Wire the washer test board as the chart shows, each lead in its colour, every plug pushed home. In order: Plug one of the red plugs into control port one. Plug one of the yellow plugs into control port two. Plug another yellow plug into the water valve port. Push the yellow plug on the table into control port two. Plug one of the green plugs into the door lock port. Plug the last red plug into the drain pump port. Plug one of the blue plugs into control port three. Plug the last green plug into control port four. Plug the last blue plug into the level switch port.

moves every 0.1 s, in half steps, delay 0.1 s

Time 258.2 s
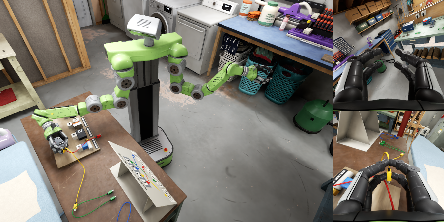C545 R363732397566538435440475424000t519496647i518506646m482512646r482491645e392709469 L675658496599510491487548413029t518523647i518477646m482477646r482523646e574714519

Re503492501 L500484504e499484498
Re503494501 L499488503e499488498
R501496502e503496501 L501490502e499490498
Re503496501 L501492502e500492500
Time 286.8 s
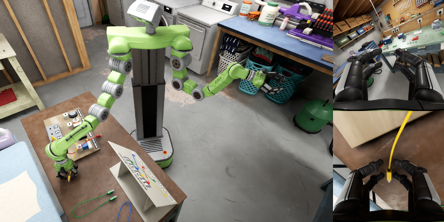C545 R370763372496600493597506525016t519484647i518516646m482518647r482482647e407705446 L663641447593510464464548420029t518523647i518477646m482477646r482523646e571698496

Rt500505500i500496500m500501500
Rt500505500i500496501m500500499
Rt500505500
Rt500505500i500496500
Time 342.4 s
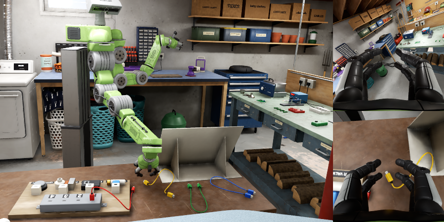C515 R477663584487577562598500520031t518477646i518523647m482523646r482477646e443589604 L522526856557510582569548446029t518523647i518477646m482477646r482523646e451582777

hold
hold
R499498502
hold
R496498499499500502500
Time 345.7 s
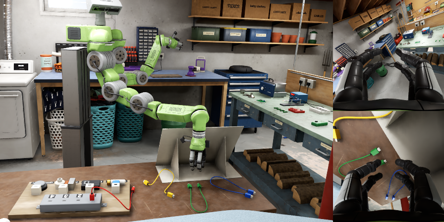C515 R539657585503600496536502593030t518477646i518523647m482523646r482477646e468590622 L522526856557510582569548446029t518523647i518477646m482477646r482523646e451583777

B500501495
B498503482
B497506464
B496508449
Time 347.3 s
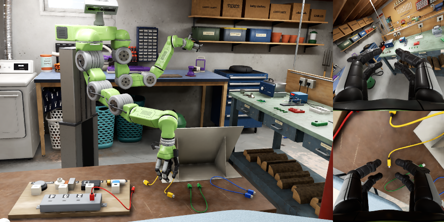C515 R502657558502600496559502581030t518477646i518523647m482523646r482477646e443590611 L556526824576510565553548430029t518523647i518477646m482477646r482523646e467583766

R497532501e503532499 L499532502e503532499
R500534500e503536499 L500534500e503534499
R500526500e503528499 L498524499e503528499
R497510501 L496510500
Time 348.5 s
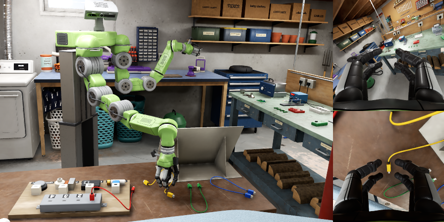C515 R503667558503600496558501581024t518480646i518520646m482520646r482480646e443598611 L556534824576510565553548430029t518523647i518477646m482477646r482523646e467590766

R497536501501498498500t500509497i500486495m500486495r500514495
R498534499t500495503i500508504m500508504r500492504
R500526500i500506502
R500518500
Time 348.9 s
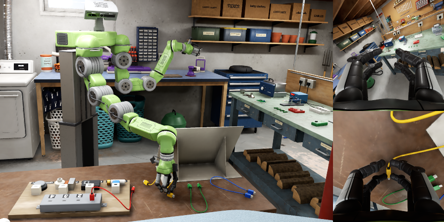C515 R503675558503600497557501582015t518483646i518514646m482515646r482485646e444599610 L555534824576510565553548430029t518523647i518477646m482477646r482523646e467590766

R497512501m500505501r500495501
Ri500505502m500502500r500498500
hold
Rt500503500i500502502m500497500r500503500
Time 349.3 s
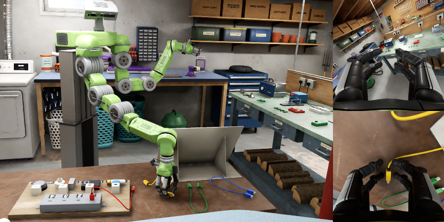C515 R503676558503600497557501582018t518481647i518516645m482519647r482481647e444599610 L555534824576510565553548430029t518523647i518477646m482477646r482523646e467590766

Rt500505500i500499502m500495500r500505500
Rt500505500m500495500
Rt500505500i500498502m500495500r500505500
Rt500505500i500498501m500495500r500505500
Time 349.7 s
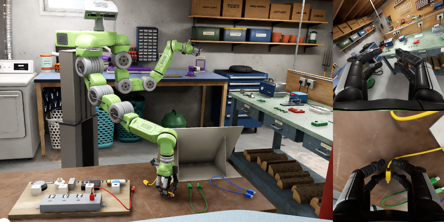C515 R503676558504600497557500582011t518487647i518514646m482515647r482485647e444599610 L555534824576510565553548430029t518523647i518477646m482477646r482523646e467590766

Rt500505500i500497501m500495500r500505500
Rt500505500i500497501m500495500r500503500
R496506498t500505500i500501501m500500499r500500499
Rt500505500m500500499
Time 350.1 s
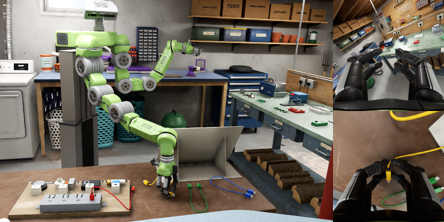C515 R503676558503600497557500582004t518494647i518513646m482513647r482487647e444599610 L555534824576510565553548430029t518523647i518477646m482477646r482523646e467590766

Rt500505500
R496506498t500505500
R496500498t500503498i500495499m500493498r500506498
R496492498t500512493i500480492m500479491r500521491
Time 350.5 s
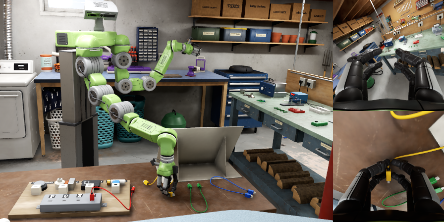C515 R503676558503600497557500582000t518499646i518514646m482513647r482487646e444599610 L556534824576510565553548430029t518523647i518477646m482477646r482523646e467590766

R496480500t500521486i500466481m500465480r500535480
R497466501t500527480i500460471m500458469r500543470
R497462503i500461472
R497462503t500526481
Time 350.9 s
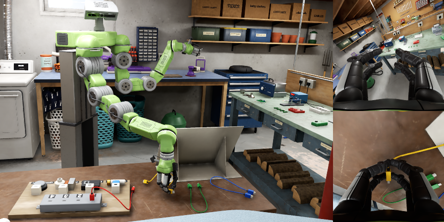C515 R503670558504600497557501582000t518501644i518510645m482510646r482489646e443599611 L556534823576510565553548430029t518523647i518477646m482477646r482523646e467590766

R497470503m500459470
R499480502
R498490499
Rt500523483i500465476m500461473r500539474
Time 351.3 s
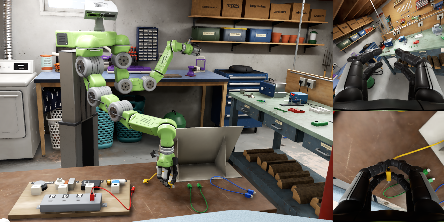C515 R503666558504600497557501582000t518501644i518510645m482510646r482489646e443598611 L556534824576510565553548430029t518523647i518477646m482477646r482523646e467590766

Rt500517489i500473484m500468482r500531482
Rt500510493i500482490m500477488r500523489
Rt500503497i500491496m500486494r500514494
Rt500497500i500502500m500495498r500505499
R493490501503502499500
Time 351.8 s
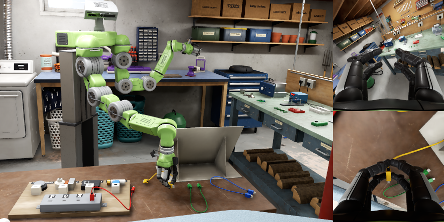C515 R502666558503600497557501582000t518498645i518510645m482511646r482489646e443598611 L556534824576510565553548430029t518523647i518477646m482477646r482523646e467590766

R484476502505508498500t500498500m500494498
R471472501513520495500t500504498i500493497m500487495r500513495
R457478499521532492500t500516490i500476487m500471484r500529484
R448484499529542488500t500526482i500464474m500458470r500542470
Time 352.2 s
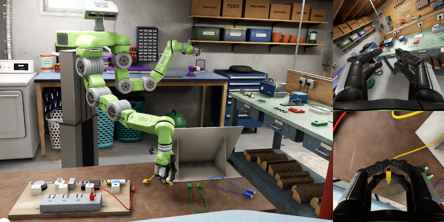C515 R497661558507600505568491573000t518498644i518509644m482511646r482488647e438597610 L556534824576510565553548430029t518523647i518477646m482477646r482523646e467590766

R448488499533548488500t500520487i500471482m500464477r500536477
R451488498536550487500t500513492i500481489m500472485r500528485
R455490498538552488500t500506496i500490495m500481491r500519491
R458490497540552489500t500499500i500500501m500491497r500509497
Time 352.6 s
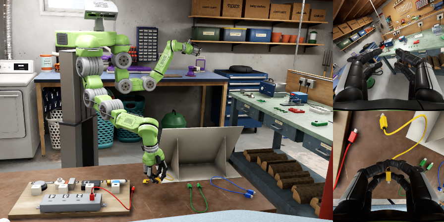C515 R488659558520595522586472543000t518499643i518509644m482511646r482489646e429595606 L555534824576510565553548430029t518523647i518477646m482477646r482523646e467590766

R460490498538550488500t500496501i500504502m500495498r500505498
R460490498538550488500i500504502
R460490498539550486500m500494498
R460490496540548487500t500510494i500485492m500478489r500521489e457514493 Le499500497
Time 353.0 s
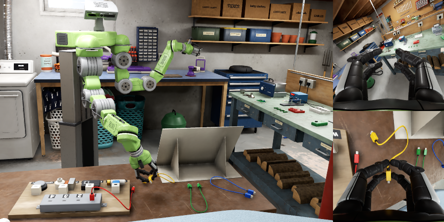C515 R481657558540584537591458498001t518495644i518512645m482512647r482488647e420594603 L556534824576510565553548430029t518523647i518477646m482477646r482523646e467590766

R459490495540548487500t500522486i500469480m500464477r500536477e459520495
R459490495541546485500t500526482i500464473m500457468r500543469e456518501
R460490496542546483500t500519489i500473483m500464477r500536478e457520503
R459494495542544483500t500511493i500481490m500472485r500527485
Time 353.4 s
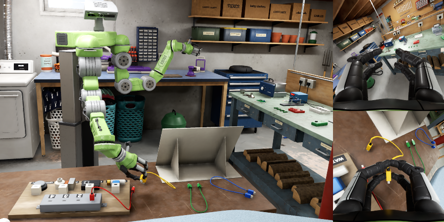C515 R473654557562566541577457453000t518500642i518509643m482510646r482489646e410598604 L556534824576510565553548430029t518523647i518477646m482477646r482523646e467590766

R455492494541544481500t500504497i500491496m500481491r500518492e460520513
R452492495542544479500t500498501i500501501m500491497r500509497e459526519
R450492496542542479500t500495502i500505502m500495498r500505499e460526522
R447494497543540477500i500505502e464526524
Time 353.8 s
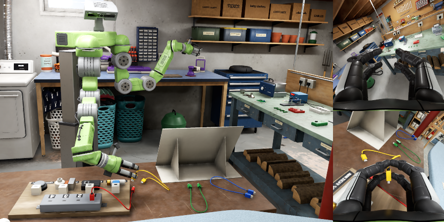C515 R464652555583544534550468419000t518497643i518510644m482511647r482488646e401603608 L556534824576510565553548430029t518523647i518477646m482477646r482523646e467590766

R442494497544538473500e465528526
R439496495540536474500t500510495i500485493m500478490r500521490e466524524
R438500497534532476500t500523486i500468480m500464477r500536477e469520521
R449512498527524479500t500527482i500463473m500457469r500542469e478524515 Le498500499
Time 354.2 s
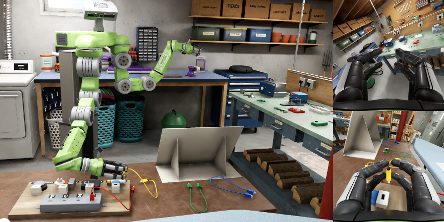C515 R450650553597516516517492402000t518498642i518509643m482511646r482489646e393608613 L555534824576510565553548430029t518523647i518477646m482477646r482523646e467590766

R470526500517514486500t500519488i500473483m500464477r500536477
R487524499508506492500t500512493i500481490m500472485r500527485
R496514500t500505497i500491496m500481491r500519491
Rt500498501i500501501m500491497r500509497
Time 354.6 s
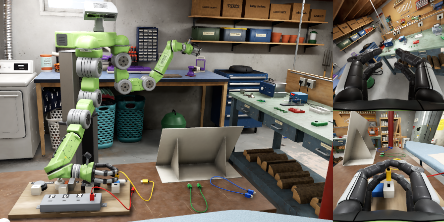C515 R446654553599508510510500401000t518499642i518509643m482511646r482489646e391611613 L556534824576510565553548430029t518523647i518477646m482477646r482523646e467590766

Rt500495502i500505503m500495499r500505499
Ri500505502m500494498
Ri500503501
R499498502t500510494i500485492m500478489r500521489
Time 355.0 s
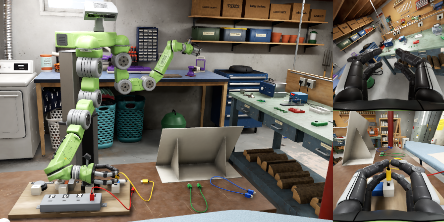C515 R446655553599508510510500401003t518495644i518514646m482512647r482488647e391611613 L556534824576510565553548430029t518523647i518477646m482477646r482523646e466590766

Rt500522486i500468480m500464477r500536477
Rt500527483i500463474m500457469r500543469
Rt500520487i500471481m500462474r500538475
Rt500513492i500479488m500470482r500530483
